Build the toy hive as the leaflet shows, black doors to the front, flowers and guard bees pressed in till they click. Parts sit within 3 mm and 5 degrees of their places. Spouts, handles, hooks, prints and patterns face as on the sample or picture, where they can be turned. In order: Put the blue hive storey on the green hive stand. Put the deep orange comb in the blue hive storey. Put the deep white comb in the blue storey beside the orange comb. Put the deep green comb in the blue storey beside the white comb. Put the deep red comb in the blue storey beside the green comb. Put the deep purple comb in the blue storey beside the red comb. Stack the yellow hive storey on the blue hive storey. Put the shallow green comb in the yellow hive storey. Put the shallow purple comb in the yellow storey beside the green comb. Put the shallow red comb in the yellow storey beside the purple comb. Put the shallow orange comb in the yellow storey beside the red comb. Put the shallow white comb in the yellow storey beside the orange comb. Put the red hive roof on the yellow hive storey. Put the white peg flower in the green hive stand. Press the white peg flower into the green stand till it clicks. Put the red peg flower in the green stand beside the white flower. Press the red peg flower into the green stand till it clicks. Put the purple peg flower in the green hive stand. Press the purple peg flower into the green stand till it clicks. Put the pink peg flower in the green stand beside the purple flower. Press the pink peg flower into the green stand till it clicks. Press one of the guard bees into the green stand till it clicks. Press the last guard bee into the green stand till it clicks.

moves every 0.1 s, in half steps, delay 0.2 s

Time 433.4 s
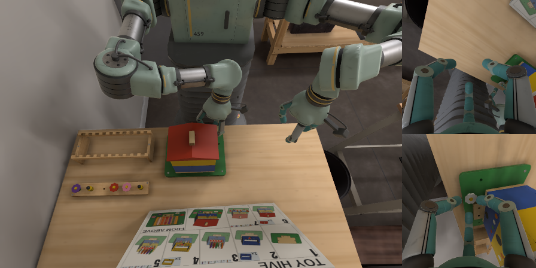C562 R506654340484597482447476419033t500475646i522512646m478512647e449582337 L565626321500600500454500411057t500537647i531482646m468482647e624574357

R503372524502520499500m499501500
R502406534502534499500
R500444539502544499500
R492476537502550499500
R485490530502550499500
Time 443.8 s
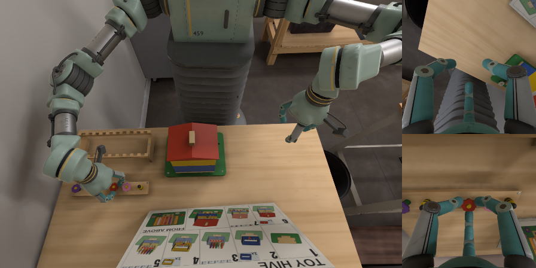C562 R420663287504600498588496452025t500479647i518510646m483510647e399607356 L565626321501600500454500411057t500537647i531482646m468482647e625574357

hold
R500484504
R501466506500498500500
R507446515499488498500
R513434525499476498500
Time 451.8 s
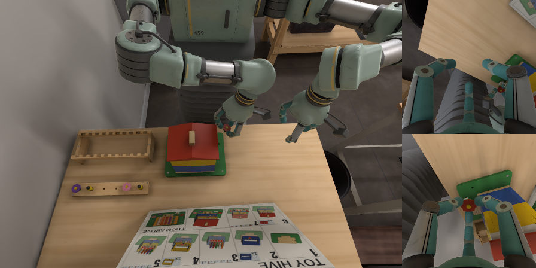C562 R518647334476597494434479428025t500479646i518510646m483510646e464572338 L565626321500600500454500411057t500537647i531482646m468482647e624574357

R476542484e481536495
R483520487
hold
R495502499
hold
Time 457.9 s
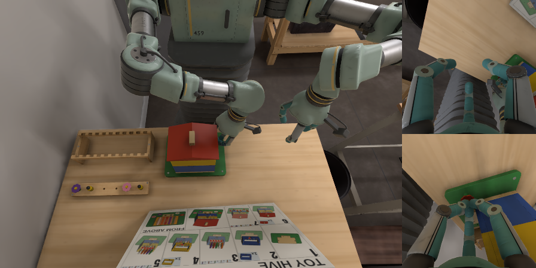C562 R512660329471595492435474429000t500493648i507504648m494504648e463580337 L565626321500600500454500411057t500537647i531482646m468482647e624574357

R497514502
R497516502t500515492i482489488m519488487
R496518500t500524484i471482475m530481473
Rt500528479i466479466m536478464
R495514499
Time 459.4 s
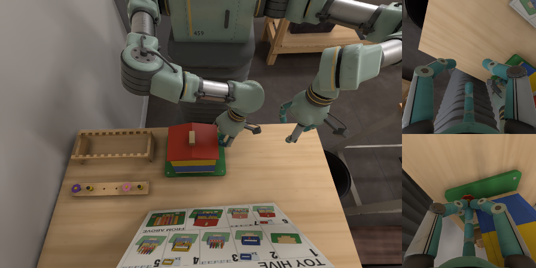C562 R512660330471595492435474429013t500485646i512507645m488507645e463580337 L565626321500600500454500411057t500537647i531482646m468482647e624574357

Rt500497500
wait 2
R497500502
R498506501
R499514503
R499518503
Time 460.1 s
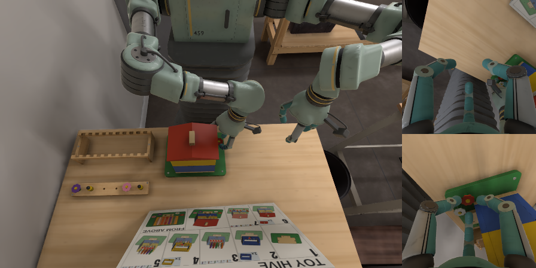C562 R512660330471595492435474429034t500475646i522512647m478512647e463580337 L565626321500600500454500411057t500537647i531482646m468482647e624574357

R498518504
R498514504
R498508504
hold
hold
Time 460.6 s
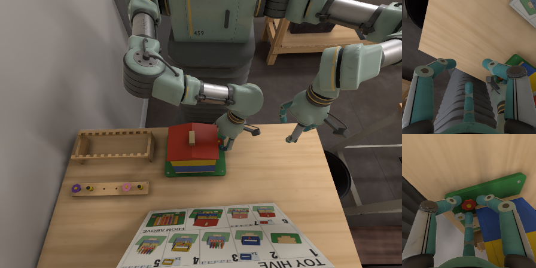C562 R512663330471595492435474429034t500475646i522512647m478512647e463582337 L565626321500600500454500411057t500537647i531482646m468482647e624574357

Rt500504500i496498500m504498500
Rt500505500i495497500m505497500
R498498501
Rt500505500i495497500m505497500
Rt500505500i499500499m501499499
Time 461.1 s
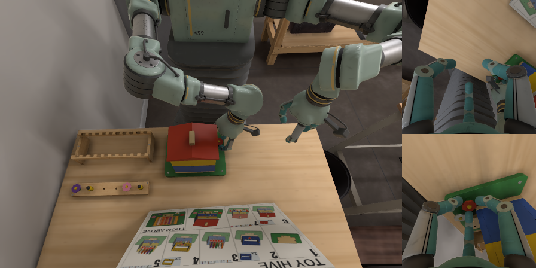C562 R512664330471595492435474429028t500478646i519511647m481511647e463583337 L565626321500600500454500411057t500537647i531482646m468482647e624574357

Rt500501500i498499499m502499499
Rt500500499
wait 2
R499496503
R499494503
R499492503
hold
R498492504
hold
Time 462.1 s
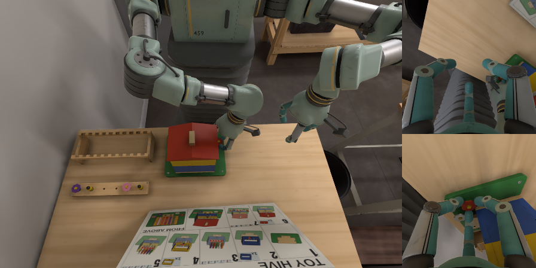C562 R512663330471595492435474429025t500480646i518510647m482510647e464582337 L565626321500600500454500411057t500537647i531482646m468482647e624574357

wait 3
Ri499499500
Rt500499500i499500500
Rt500498500i501501500m498501500
Rt500497500i503502500m497502500
Rt500496500i504502500m496502500
R498498501t500498500m496502500
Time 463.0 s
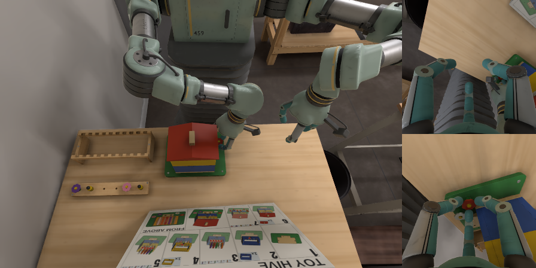C562 R512663330471595492435474429025t500479647i518510647m484509646e463582337 L565626321500600500454500411057t500537647i531482646m468482647e624574357

Rt500499500m497502500
hold
R500490504i500500499
R502478508
R508466521t500498500i501501499m498501500
R512458544i501501500
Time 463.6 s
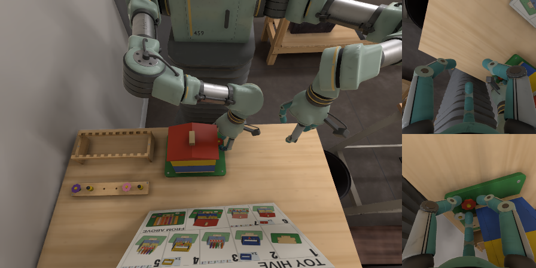C562 R512663330471595492435474429033t500475647i522512647m479512646e463582337 L565626321500600500454500411057t500537647i531482646m468482647e624574357

R497458569500502500500e491482501
R466462591500504500500
R427464588500506500500
R395462570501508497500
R375458545501508497500
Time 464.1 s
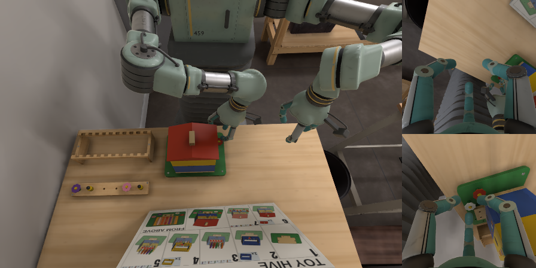C562 R513657337471595492434474429036t500474647i522513646m477513646e463578338 L565626321500600500454500411057t500537647i531482646m468482647e624574357

R363456521501508497500
R362454508502506499500
R361454502502506499500e350466534
R362454499502506499500
R359452498501506497500
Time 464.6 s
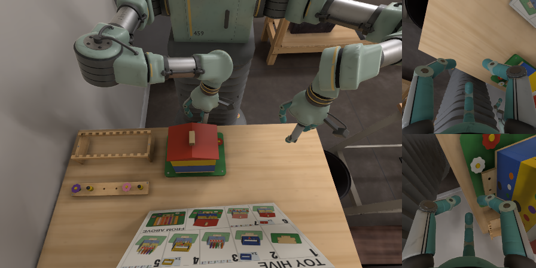C562 R489648347473596493430475433037t500473647i523513646m477513646e440572339 L565626321500600500454500411057t500537647i531482646m468482647e624574357

R360454496501508497500
R359454494
R361462486501506497500
R363472470500506496500
R370490450500508496500
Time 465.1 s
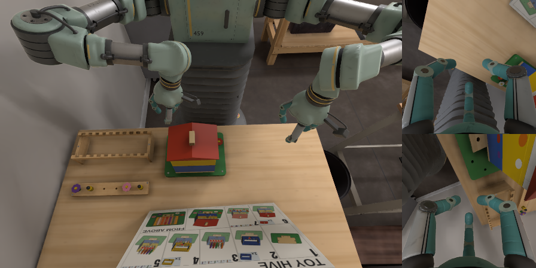C562 R462639346475597495427477436037t500473647i523513646m477513646e410565350 L565626321500600500454500411057t500537647i531482646m468482647e625574357

R379506430500508493500
R386520415499508491500
R392528406499506491500
R394530405498506492500
R396530404498506492500
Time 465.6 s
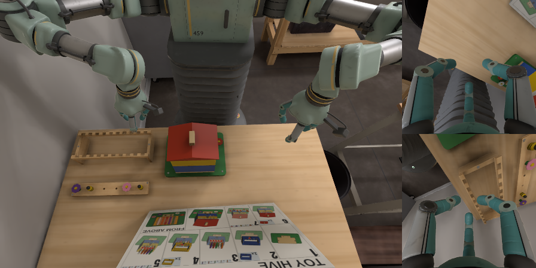C562 R437638335479598497423481439037t500473647i523513646m477513646e388564367 L565626321500600500454500411057t500537647i531482646m468482647e625574357

R396530404498506492500
R397532403499506491500
R397532403499506491500
R397532403498506492500
R397532403497506490500
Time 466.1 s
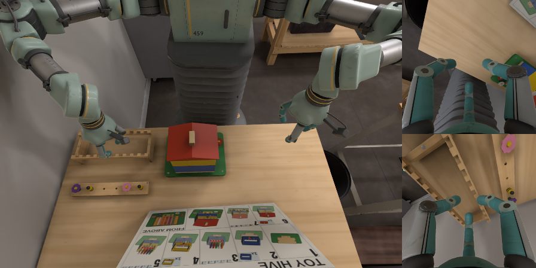C562 R419644318484599497420486442037t500473647i523513646m477513646e383570371 L565626321501600500454500411057t500537647i531482646m468482647e625574357

R397532403497506490500
R402532407498506492500
R408534413498506492500
R428534431499506494500
R453536456
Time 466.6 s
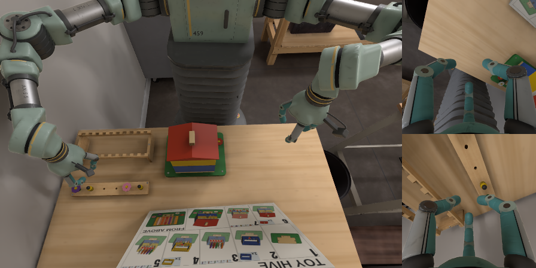C562 R397652296492600498416492446037t500473647i523513646m477513646e387578365 L565626321501600500454500411057t500537647i531482646m468482647e625574357

R476530479
hold
hold
hold
R501498502
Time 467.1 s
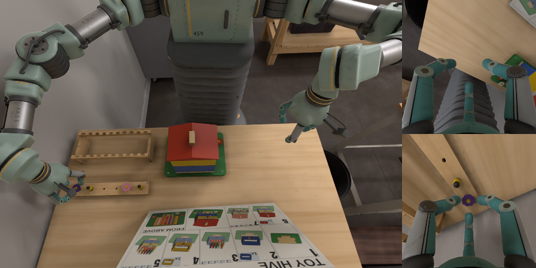C562 R387658286495600498415495448037t500473647i523513646m477513646e394585357 L565626321501600500454500411057t500537647i531482646m468482647e625574357

hold
hold
hold
R502500503
R503506505
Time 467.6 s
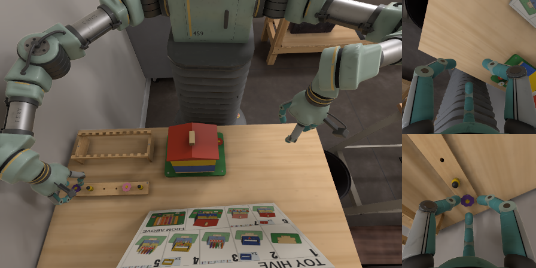C562 R387659286495600498415494448037t500473647i523513646m477513646e394585357 L565626321501600500454500411057t500537647i531482646m468482647e625574357

R503514505
R505518504
R503518505
R505514504497500499500
hold
hold
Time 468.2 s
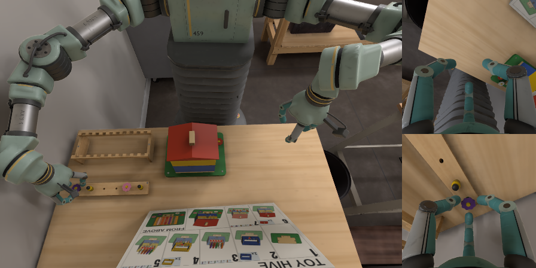C562 R388661286495600498415494448037t500473647i523513646m477513646e394587357 L565626321501600500454500411057t500537647i531482646m468482647e625574357

hold
Rt500504500i497498500m503498500
Rt500505500i496498500m504498500
Rt500505500i496498500
Rt500505500i496498500m504498500
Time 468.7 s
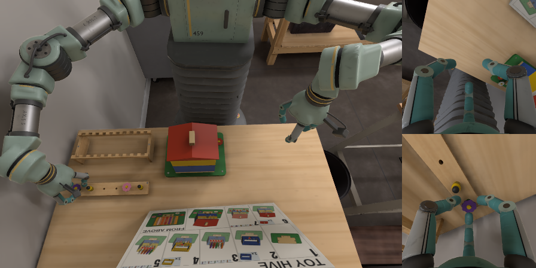C562 R388663286495600497415494448034t500475647i521512647m478513646e394588357 L565626321501600500454500411057t500537647i531482646m468482647e625574357

Rt500505500i496497500m504498500
Rt500505500i496497500m504498500
Rt500502499i498499499m502499499
R499498503t500503498i496498498m504497498
hold
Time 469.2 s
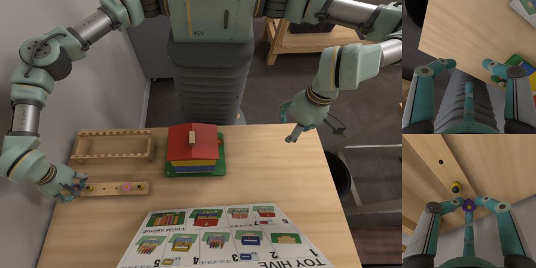C562 R388663286495600497415494448025t500480647i518510647m481511647e394588357 L565626321501600500454500411057t500537647i531482646m468482647e625574357

hold
Ri496498498
hold
R502494503
R502484503
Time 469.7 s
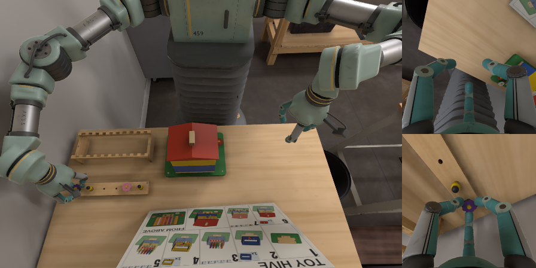C562 R388663286495600497415494448024t500480646i517510647m482511647e394588357 L565626321501600500454500411057t500537647i531482646m468482647e625574357

R506468506500498500500
R522448513500488500500
R544434523500478500500
R569436533498466501500
R586448539498458501500
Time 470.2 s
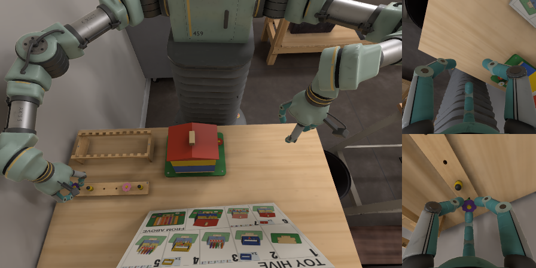C562 R389660287495600497415494447024t500480646i517510646m481510647e393585358 L565626321501600500454500411057t500537647i531482646m468482647e625574357

R597460545498454501500
R599466545500452500500
R602466546500450500500
R601466547500450500500
R598468551498450501500
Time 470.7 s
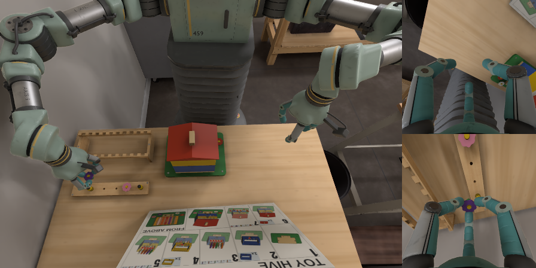C562 R404650293495600494433493426024t500480646i517510646m481510647e388577364 L565626321501600500454500411057t500537647i531482646m468482647e625574357

R594472556498450501500
R586474565497450499500
R579480574497450499500
R569482584497450499500
R566488591497450499500
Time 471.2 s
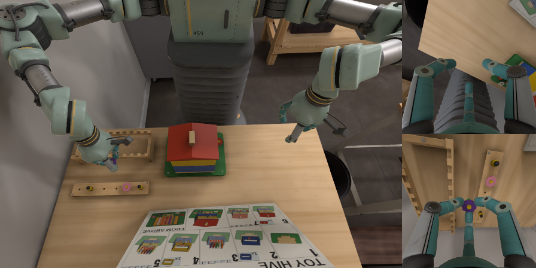C562 R425644305497600491465491407024t500480646i517510646m482510647e387572366 L565626321501600500454500411057t500537647i531482646m468482647e625574357

R562490596495450499500
R564494595495450499500
R567502588496450498500
R571510579496450498500
R578522568495450496500
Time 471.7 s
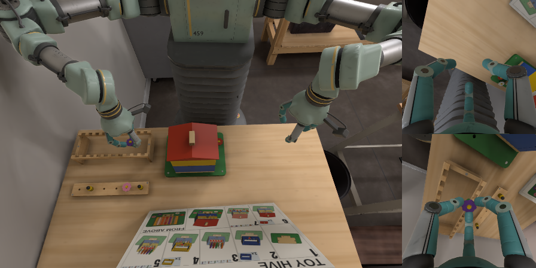C562 R438642322501599488498488401024t500480646i517510646m482510647e383569371 L565626321501600500454500411057t500537647i531482646m468482647e625574357

R584532559495450496500
R587542552494450494500
R590544549494450494500
R591546546494452494500
R589546543494452494500
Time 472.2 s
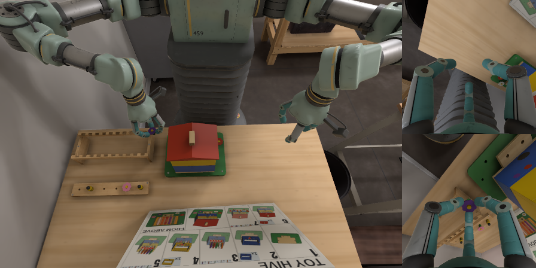C562 R454648334508599486532484407024t500480646i517510646m482510647e385571367 L565626321501600500454500411057t500537647i531482646m468482647e625574357

R578544528495460496500
R566542512496470498500
R549534496i497498499m505498498
R534528487499492498500
R519516489499496498500
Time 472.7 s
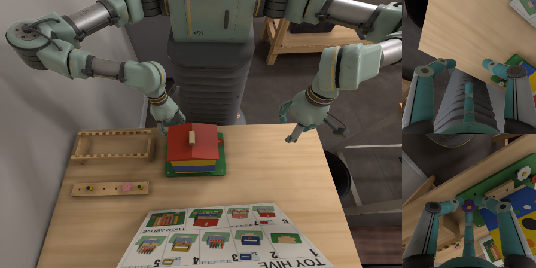C562 R470657340514598485556480419024t500480646i517510646m482510647e394577358 L565626321501600500454500411057t500537647i531482646m468482647e625574357

hold
hold
hold
R498500501
R499504498
R498506497
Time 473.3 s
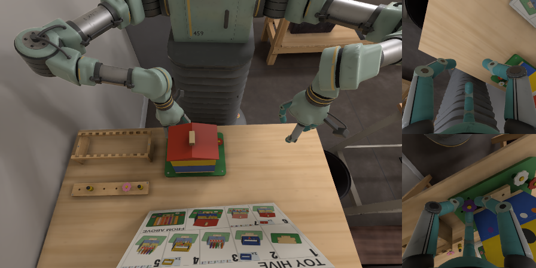C562 R473660338515598485558479421024t500481646i518510647m482511646e398580354 L565626321500600500454500411057t500537647i531482646m468482647e625574357

R498506497
R499504498
R500504500
hold
R501504502
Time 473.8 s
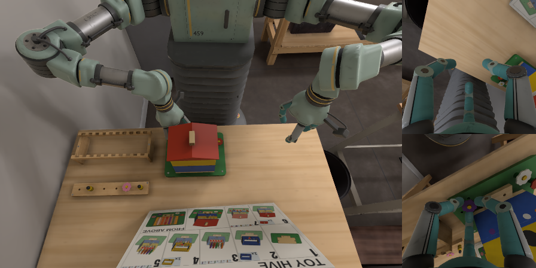C562 R473661337515598485558479421024t500481646i518510647m482511646e398581354 L565626321500600500454500411057t500537647i531482646m468482647e625574357

hold
R499504503
hold
R499500503i496499498m504496498
hold
